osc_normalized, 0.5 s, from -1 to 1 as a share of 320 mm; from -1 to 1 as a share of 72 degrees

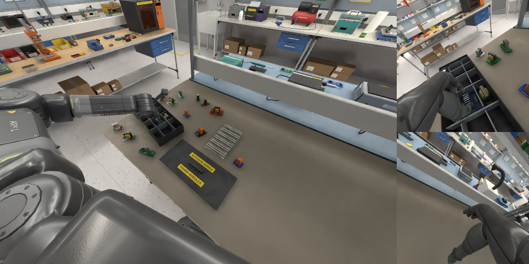R 381 -417 1175, 0 0 -100, 88 -48 0, 96, tips 15 -12 123, 21 106 124, 4 106 125, -13 107 122, -28 104 102. L 466 456 920, 24 -10 -97, -44 -90 -2, 18, tips 15 -23 124, 15 -71 125, 6 -43 72, -10 -40 63, -22 -39 57. Base. Head 23 49. Camera 69 31 1422, 59 26 -76, 40 -92 -1

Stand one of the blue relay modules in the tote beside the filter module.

[-0.001, 0.000, 0.000, 0.000, 0.000, 0.000, -1.00, 0.000, 0.000, 0.000, 0.000, 0.000, 0.000, 0.000, 0.000, 0.000, 0.000, 0.000, 0.000, 0.000, 0.000, 0.000, -0.034, -0.255, 0.048, 0.036, 0.015, -0.424, 0.74, 0.000, 0.000, 0.000, -0.002, 0.004, 0.001, 0.000, 0.000, 0.000, 0.000, 0.000, 0.000, 0.000, 0.000, 0.000, 0.000, 0.000, 0.000, 0.000, 0.000]
